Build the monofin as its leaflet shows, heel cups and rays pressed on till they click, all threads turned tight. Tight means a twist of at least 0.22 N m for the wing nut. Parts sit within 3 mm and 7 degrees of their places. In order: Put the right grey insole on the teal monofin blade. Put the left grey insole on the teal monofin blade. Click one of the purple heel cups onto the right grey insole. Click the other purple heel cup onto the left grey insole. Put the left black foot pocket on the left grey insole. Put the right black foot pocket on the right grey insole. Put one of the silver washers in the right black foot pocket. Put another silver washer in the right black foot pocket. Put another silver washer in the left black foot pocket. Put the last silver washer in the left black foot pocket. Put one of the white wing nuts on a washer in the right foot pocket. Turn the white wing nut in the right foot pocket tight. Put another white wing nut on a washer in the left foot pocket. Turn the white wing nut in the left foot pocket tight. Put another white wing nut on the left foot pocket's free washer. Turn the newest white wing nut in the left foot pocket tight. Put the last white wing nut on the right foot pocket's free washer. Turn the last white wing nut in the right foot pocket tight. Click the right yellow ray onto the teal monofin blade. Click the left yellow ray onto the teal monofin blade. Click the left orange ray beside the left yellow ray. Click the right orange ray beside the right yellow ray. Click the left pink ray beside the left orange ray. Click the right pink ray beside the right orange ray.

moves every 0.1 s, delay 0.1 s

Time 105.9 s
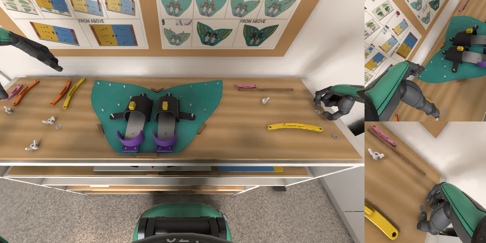C555 R620591324499600500499500600016t517525606i517568607m506544574r490540566l479539559e629530216 L413549311500600501447501415096t515512623i521394624m504394625r487393622l472396602e379559236 E500543

R500506500
R500506500
R500505500
R500505500
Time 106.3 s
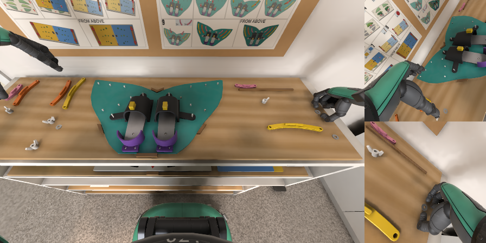C555 R620594325499600501500499600016t517525606i517568607m506544574r490540566l479539559e629530217 L413549311500600501447501415096t515512623i521394624m504394625r487393622l472396602e379559236 E500543

hold
R500500500
hold
hold
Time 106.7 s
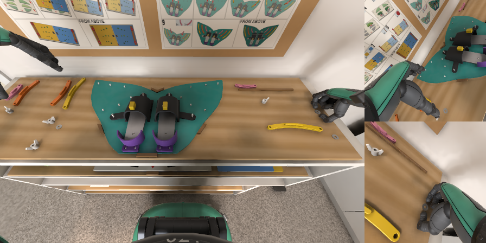C555 R620594325499600501500499600016t517525606i517568607m506544574r490540566l479539559e629530217 L413549311500600501447501415096t515512623i521394624m504394625r487393622l472396602e379559236 E500543

Ri500501501
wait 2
Rt500502500i500499501
R500500499t500505500i500496500
hold
Rt501504500i501495500
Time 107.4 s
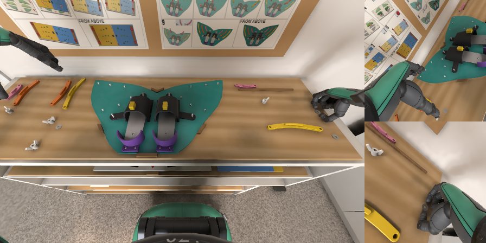C555 R620594325499600501500499600012t517528606i517566608m506544574r490540566l479539559e629530217 L413549311500600501447501415096t515512623i521394624m504394625r487393622l472396602e379559236 E500543

R500500500i501495500
hold
Rt500502500i500495500
Rt500502500i500495500
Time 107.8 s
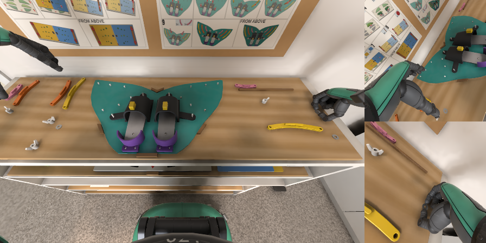C555 R620594325499600501500499600007t518531606i518561607m506544574r490540566l479539559e629530217 L413549311500600501447501415096t515512623i521394624m504394625r487393622l472396602e379559236 E500543

Rt500503500
Rt500499500i500499500
Rt500502498i500498498m500500498r500500499l500500499
Rt500503498i501497498m500500497r500500497l501500497
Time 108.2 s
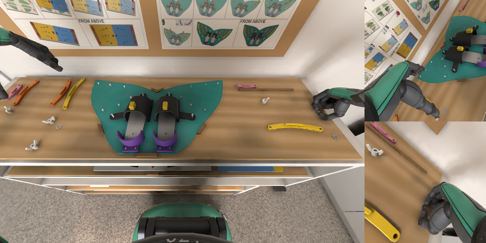C555 R620594325499600501500499600005t518532607i518559608m506544574r490540566l479539559e629530217 L413549311500600501447501415096t515512623i521394624m504394625r488393622l472396602e379559236 E500543

R500501500t500504498i501496498m500500497
Rm500500497r500500497
Rm500500497r500500497l500500498
Rm500500497l500500498
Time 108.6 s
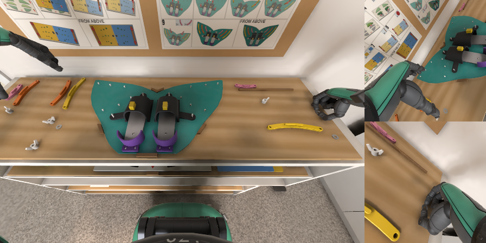C555 R620594325499600501500499600004t518532606i518560608m506544571r490540562l479539556e629530217 L413548311500600501447501415096t515512623i521394624m504394625r487393622l472396602e379559236 E500543

Rm500500497r500500497l500500498
hold
Rm500500497r500501498l500501498
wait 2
R500496500m500501499r499501499l500501499
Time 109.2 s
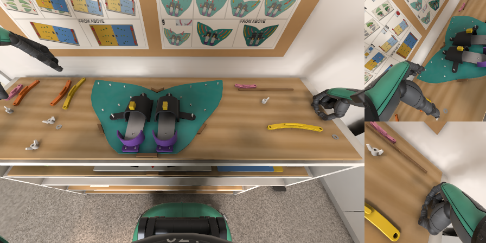C555 R620594325499600501500499600004t518532606i518560608m506544565r491541559l479540553e629530217 L413549311500600501447501415096t515512623i521394624m504394625r487393622l472396602e379559236 E500543

R498489500
R492478502500498500500
R482472503500495500500
R466476505500489500500
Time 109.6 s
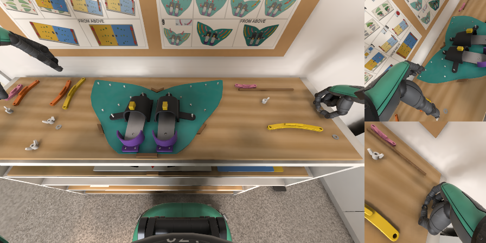C555 R618588325499600501498499600005t518533606i518560608m506545565r490542558l478541552e629530217 L413548311500600501447501415096t515512623i521394624m504394625r487393622l472396602e379559236 E500543

R452485507500484501500
R444493509499481501500
R443497509499480500500
R442499508500480500500
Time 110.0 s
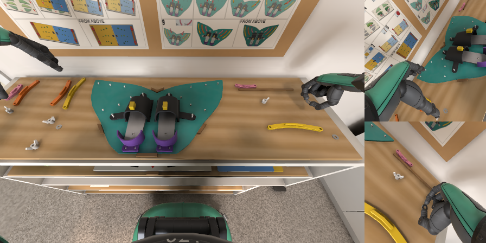C555 R599583328499600500476500597005t518533606i518560608m506545565r490542558l478541552e629530224 L413548311500600501447501415096t515512623i521394624m504394625r488393622l472396602e379559236 E500543

R443499508500481501500
R443499508500481501500
R443500508500481500500
R443500508500480500500e493500537
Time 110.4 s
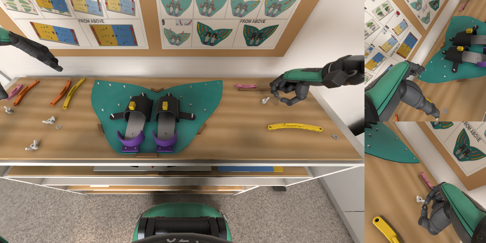C555 R575582331499600500450500587005t518533606i518560608m506545565r490542558l478541552e627531237 L413548311499600501447501415096t515512623i521394624m504394625r487393622l472396602e379559236 E500543

R443500508500480501500
R443499508501481501500
R442500507500481501500
R443499508500481500500
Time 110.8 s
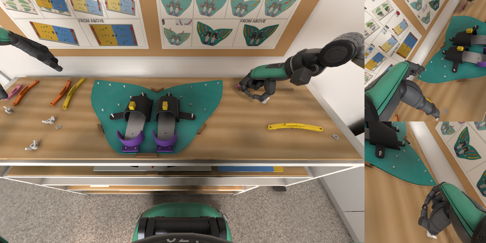C555 R552583333499600500428500570005t518533606i518560608m506545565r490542558l478541552e622532254 L413548311499600501447501415096t515512623i521394624m504394625r487393622l472396602e379559236 E500543

R443499508500480500500
R443499508500480501500e472502542
R443500508500481501500e468501541
R443500508501481500500e464502539
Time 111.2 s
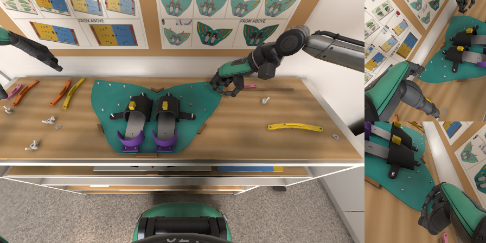C555 R528582336499600499412500547005t518533606i518560608m506545565r490542558l478541552e610532272 L413548311499600501447501415096t515512623i521394624m504394625r487393622l472396602e379559236 E500543

R443499508501481500500e460504537
R443499508501481501500e456505535
R444500507500481501500e453505532
R446502507500482500500
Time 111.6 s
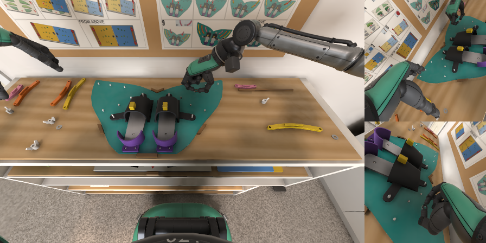C555 R505583339500600499402500522005t518533606i518560608m506545565r490542558l478541552e592535286 L413549312499600501447501415096t515512623i521394624m504394625r487393622l472396602e379560236 E500543

R451504506501484500500
R463508505501488500500
R476510503501493501500
R489507502501497501500
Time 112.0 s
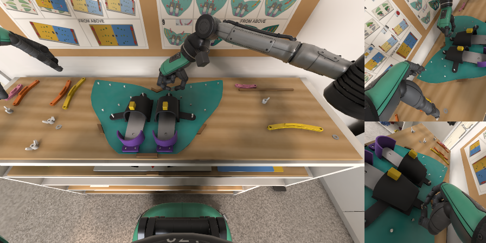C555 R487585342500600499400500501005t518533606i518560608m506545565r490542558l478541552e576537293 L413549311500600501447501415096t515512623i521394624m504394625r487393622l472396602e379559236 E500543

R497503500
hold
hold
R500500500
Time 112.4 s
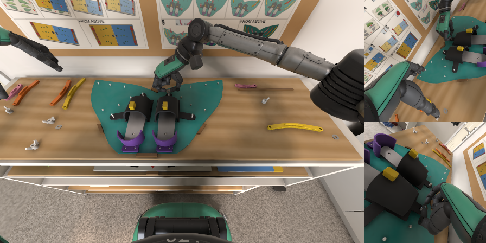C555 R485586342500600500400500499005t518533606i518560608m506545565r490542558l478541552e575538293 L413548311500600501447501415096t515512623i521394624m504394625r487393622l472396602e379559236 E500543

R500501499
R501502499
R501503499
R501504499
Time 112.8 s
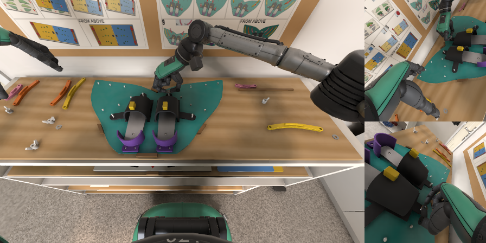C555 R485587342499600500400499500005t518533606i518560608m506545565r490542558l478541552e576539293 L413549311500600501447501415096t515512623i521394624m504394625r487393622l472396602e379559236 E500543

R500505499
R500505500
R500505500
R500506500
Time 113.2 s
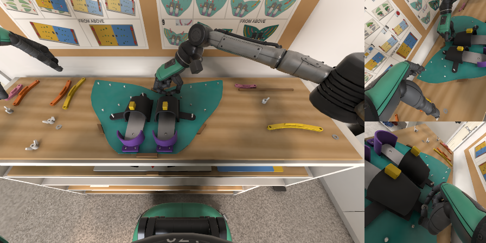C555 R485589342499600500400499500005t518533606i518560608m506545565r490542558l478541552e576540293 L413549311500600501447501415096t515512623i521394624m504394625r487393622l472396602e379559236 E500543

R500507500
R500499500
hold
hold
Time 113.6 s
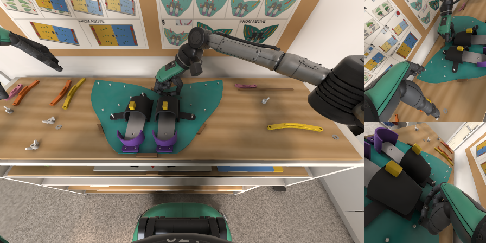C555 R485589341499600500400499500004t518533606i519559607m506545565r490542558l478541552e576540293 L413549311500600501447501415096t515512623i521394624m504394625r487393622l472396602e379559236 E500543

hold
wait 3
R500498500
R500497499
R500496498500501500500
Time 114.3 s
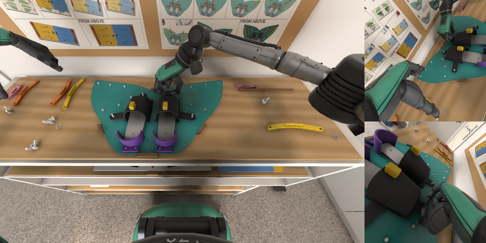C555 R485589341499600500400499500004t518533606i519559607m506545565r490542558l478541552e576540293 L413549311500600501447501415096t515512623i521394624m504394625r487393622l472396602e379559236 E500543

R500496498
R500498498
Rt501503499i500496498r500501499
R500503500
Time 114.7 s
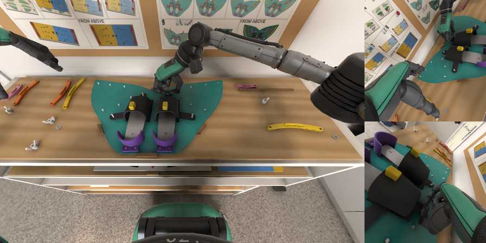C555 R485588341500600500400500500004t518533606i518559607m506545565r490542558l478541552e576539293 L413549311500600501447501415096t515512623i521394624m504394625r487393622l472396602e379559236 E500543

R500505500
R500506500
R500506499t500502499i500497499
R500499500t500503498
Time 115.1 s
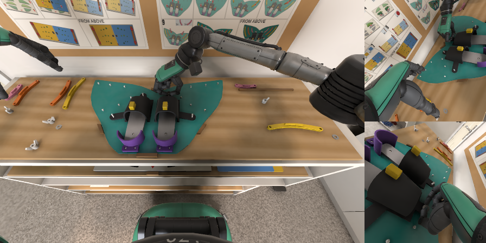C555 R485590341499600500400499501003t518533607i519558607m506545565r490542557l478541552e576540293 L413549311500600501447501415096t515512623i521394624m504394625r488393622l472396602e379559236 E500543

hold
Rt499503499i500497500
R501500500t499503499
hold
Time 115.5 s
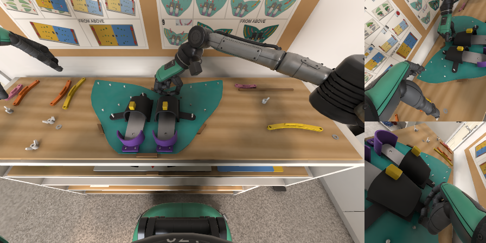C555 R485589341499600500400499500001t518534606i519557607m506545565r490542557l478541552e576540293 L413548311500600501447501415096t515512623i521394624m504394625r487393622l472396602e379559236 E500543

Rt500504498i501496498
hold
R501498500
R501495500t499502499i500497499
